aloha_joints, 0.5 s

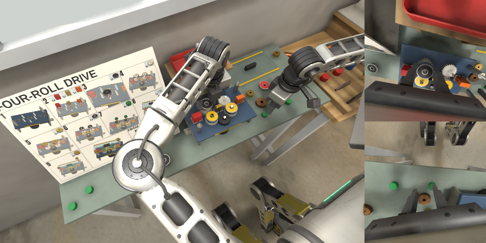R joints 104 48 -100 121 -82 85 60, 367 -163 45, 0 0 -100, -21 98 0, 36. L joints 102 19 -91 83 101 -94 58, 474 49 101, 1 1 -100, -11 -99 -1, 39. Torso joints 323. Camera 211 267 624, 42 -20 -89, -51 -86 -4
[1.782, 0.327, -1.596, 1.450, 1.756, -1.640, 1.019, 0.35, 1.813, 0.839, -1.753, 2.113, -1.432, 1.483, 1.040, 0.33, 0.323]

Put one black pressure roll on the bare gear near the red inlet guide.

[1.754, 0.330, -1.607, 1.462, 1.733, -1.615, 1.024, 0.26, 1.813, 0.839, -1.753, 2.113, -1.432, 1.483, 1.040, 0.33, 0.323]
